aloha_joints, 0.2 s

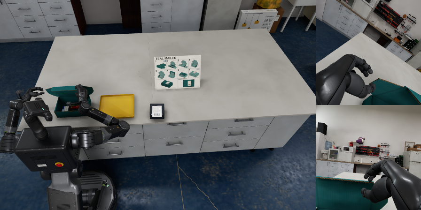R joints 45 36 -46 132 -6 -63 86, 512 -67 255, 68 52 -52, 69 -23 69, 24, tips 15 27 124, 24 66 125, 7 67 125, -10 40 66, -22 38 58. L joints 28 35 -4 107 51 -52 71, 586 238 196, 45 -82 -34, -88 -48 0, 24, tips 15 -27 124, 24 -66 125, 6 -66 125, -10 -40 66, -21 -39 60. Torso joints 274. Base. Camera -705 -598 1466, 65 -5 -76, -8 -100 0
[0.483, 0.616, -0.074, 1.874, 0.882, -0.904, 1.244, 0.25, 0.015, -0.027, 0.124, 0.024, -0.066, 0.125, 0.006, -0.066, 0.125, -0.010, -0.040, 0.066, -0.021, -0.039, 0.060, 0.789, 0.634, -0.802, 2.301, -0.109, -1.097, 1.498, 0.25, 0.015, 0.027, 0.124, 0.024, 0.066, 0.125, 0.007, 0.067, 0.125, -0.010, 0.040, 0.066, -0.022, 0.038, 0.058, 0.274, 0.000, 0.000, 0.000]

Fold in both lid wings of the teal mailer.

[0.484, 0.616, -0.075, 1.874, 0.881, -0.904, 1.244, 0.25, 0.015, -0.027, 0.124, 0.024, -0.066, 0.126, 0.006, -0.066, 0.125, -0.010, -0.040, 0.066, -0.021, -0.039, 0.060, 0.723, 0.749, -0.692, 2.296, 0.043, -1.008, 1.621, 0.25, 0.015, 0.027, 0.124, 0.024, 0.067, 0.125, 0.007, 0.067, 0.125, -0.010, 0.040, 0.065, -0.021, 0.039, 0.059, 0.274, 0.000, 0.000, 0.000]
